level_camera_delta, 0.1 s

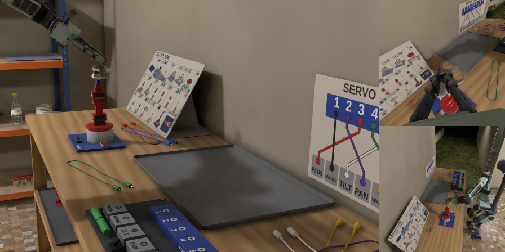R -321 214 1771, 81 57 -12, -15 -1 -99, 13. Base. Camera 540, 0 25 97, 100 -1 0

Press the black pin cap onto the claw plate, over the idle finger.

R500503500500500500487 B500500500
